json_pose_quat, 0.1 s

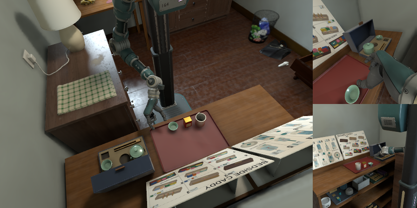R 437 -218 96, 67 23 -70, 32 -95 0, 43, tips 15 7 124, 15 86 126, 7 43 74, -10 41 66, -21 39 60. Base. Camera 884 -289 902, -58 10 -81, 33 94 -11
{"arm": {"position": [0.437, -0.218, 0.096], "rotation": [0.062, -0.910, -0.151, -0.380], "gripper": 0.043, "thumb": [0.015, 0.007, 0.124], "index": [0.015, 0.086, 0.126], "middle": [0.007, 0.043, 0.074], "ring": [-0.010, 0.041, 0.066], "little": [-0.021, 0.039, 0.060]}, "base": [0.000, 0.000, 0.000]}

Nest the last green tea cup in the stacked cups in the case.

{"arm": {"position": [0.434, -0.169, 0.084], "rotation": [0.088, -0.899, -0.214, -0.371], "index": [0.015, 0.087, 0.125], "ring": [-0.010, 0.041, 0.065]}}
